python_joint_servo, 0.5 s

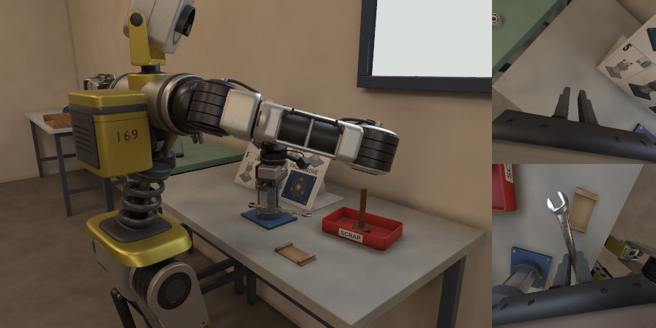R joints 68 50 -86 136 -108 91 149, 281 -150 110, -2 0 -100, -90 -44 1, 12. L joints 97 83 -99 124 -113 78 67, 414 375 197, 37 16 -91, 39 -92 0, 16. Torso joints 463. Base. Camera -364 -765 473, 64 72 -26, 74 -67 -2
right.servo_j([1.178, 0.866, -1.493, 2.371, -1.890, 1.594, 2.605])
right.gripper.move(0.012)
left.servo_j([1.688, 1.450, -1.727, 2.164, -1.964, 1.354, 1.162])
left.gripper.move(0.016)
torso.move(0.463)
base.move(0.000, 0.000, 0.000)

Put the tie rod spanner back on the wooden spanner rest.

right.servo_j([1.010, 1.061, -1.513, 2.310, -2.042, 1.445, 2.841])
right.gripper.move(0.000)
left.servo_j([1.688, 1.449, -1.727, 2.164, -1.965, 1.354, 1.162])
